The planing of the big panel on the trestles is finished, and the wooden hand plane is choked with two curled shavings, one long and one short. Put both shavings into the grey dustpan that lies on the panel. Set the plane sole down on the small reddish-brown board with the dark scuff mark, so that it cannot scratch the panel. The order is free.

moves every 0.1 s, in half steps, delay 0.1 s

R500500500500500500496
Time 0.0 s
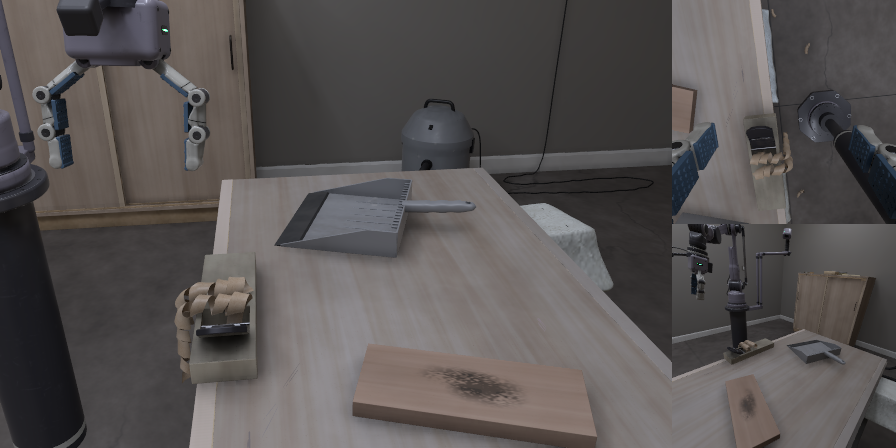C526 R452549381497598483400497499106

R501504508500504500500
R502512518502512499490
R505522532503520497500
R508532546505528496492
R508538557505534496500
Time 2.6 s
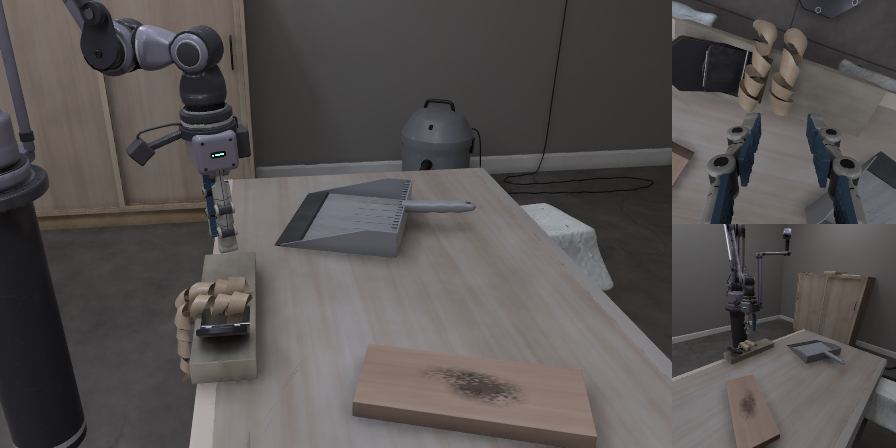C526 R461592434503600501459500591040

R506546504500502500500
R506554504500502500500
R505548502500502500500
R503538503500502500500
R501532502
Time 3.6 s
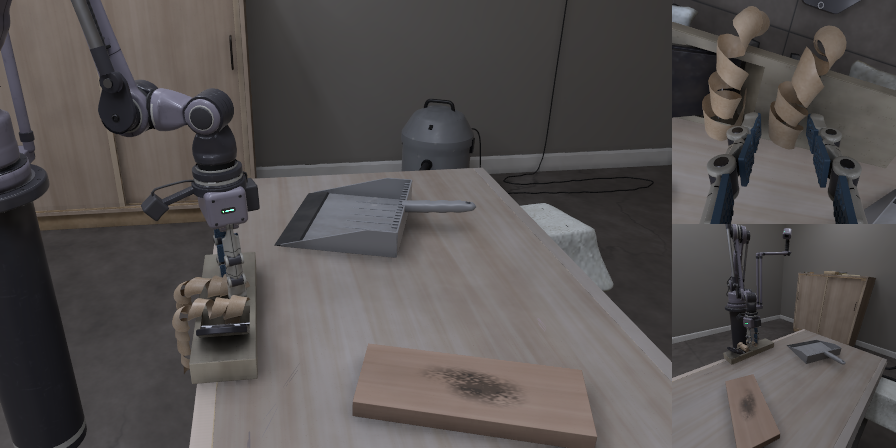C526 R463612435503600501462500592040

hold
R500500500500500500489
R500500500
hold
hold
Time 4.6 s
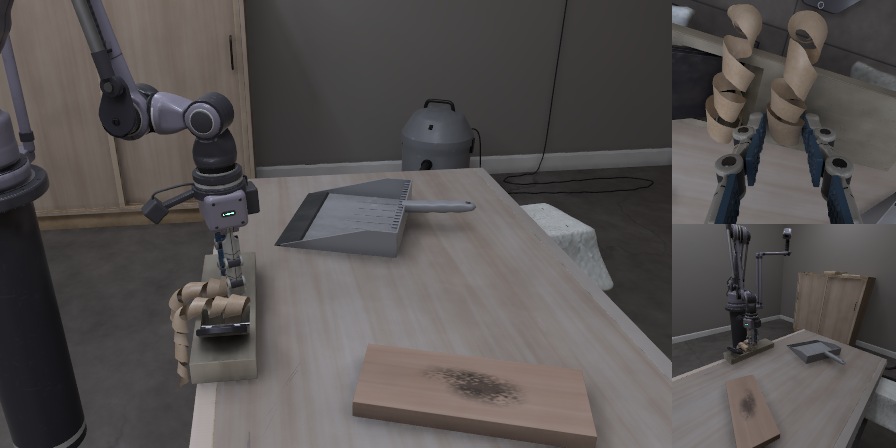C526 R463612435503600501462500592032

hold
R498480501
R496458501
R495434504
R500422511502504499500
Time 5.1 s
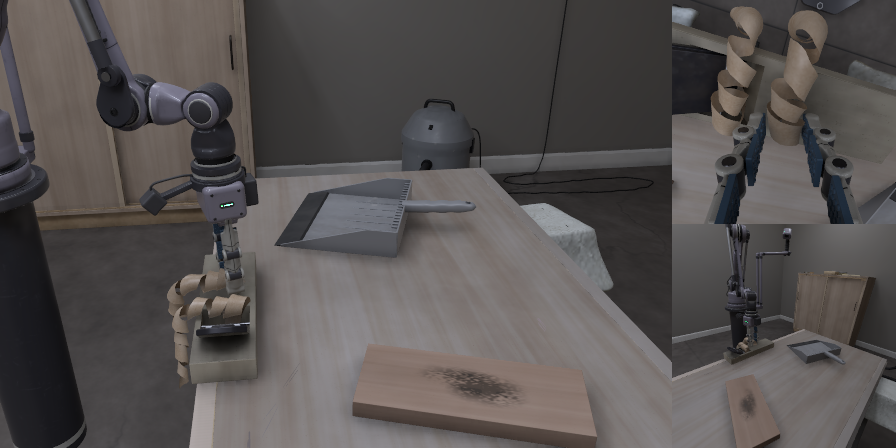C526 R462608435503600501462500592032

R515436535510514498500
R533462560516522498500
R546486573520528497500
R549502576522530496500
R549508576524530495500
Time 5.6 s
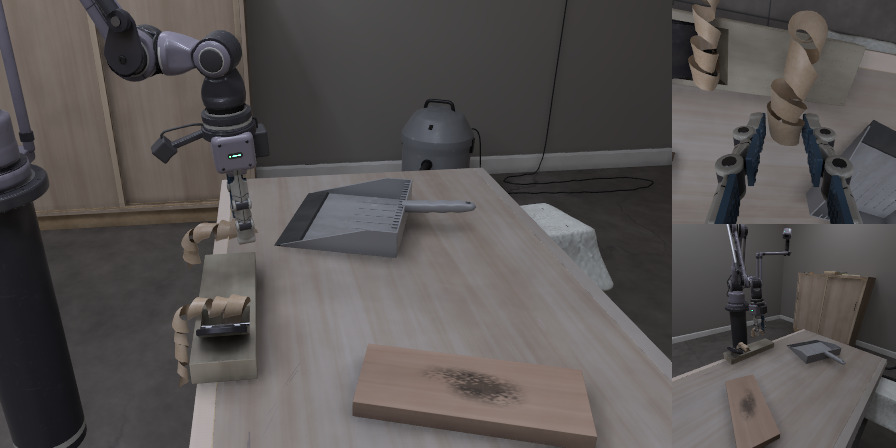C526 R468594447505599510476491597032

R551510575524530495500
R551510575523530498500
R549508576523530498500
R549508576522530496500
R549508576522530496500
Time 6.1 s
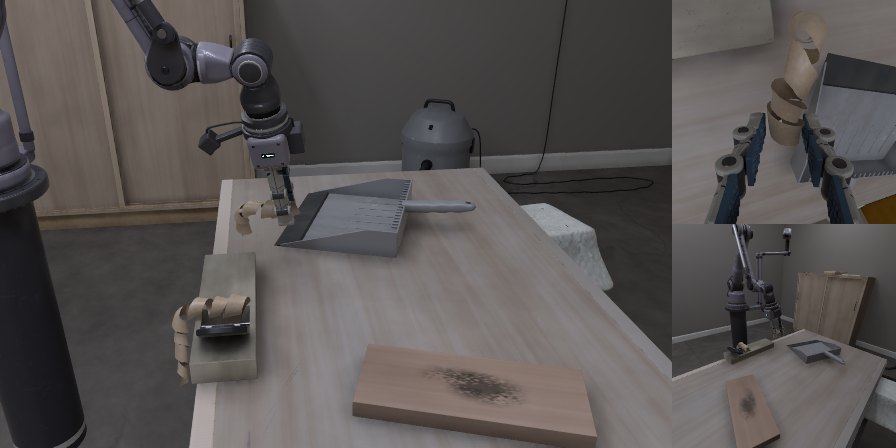C526 R482597469514595529505470595032

R551508575524530495500
R550508573524530495500
R550508573523530498500
R548508574523530498500
R548508574522530496500
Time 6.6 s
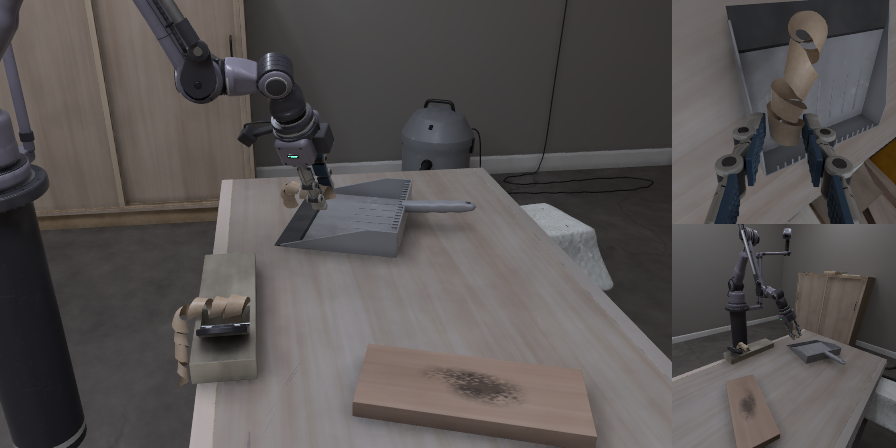C526 R495599488525588541527453584032

R550510573522530496500
R547516570522528496500
R542524563520526497500
R532536548518524498500
R525546533514520497500
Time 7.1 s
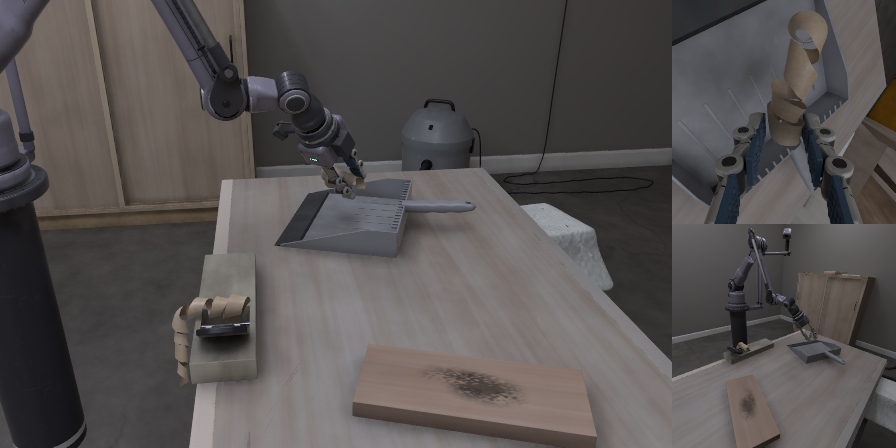C526 R507603507539578549546437563032

R514542520510514498500
R508532510506508500500
R503518503
hold
hold
